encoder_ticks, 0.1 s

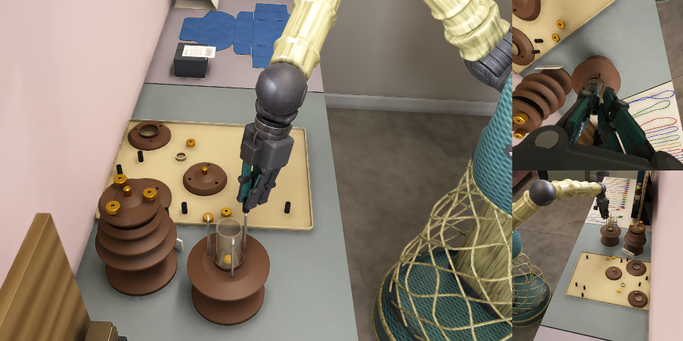R joints 136 22 37 92 -51 -55 -151, 846 -130 1085, 21 5 -98, -22 98 0, 13. Torso joints 602. Base. Camera 1189 420 1765, -39 -62 -69, -87 49 5
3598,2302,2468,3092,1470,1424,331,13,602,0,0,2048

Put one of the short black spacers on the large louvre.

3596,2302,2466,3093,1468,1427,332,9,602,0,0,2048
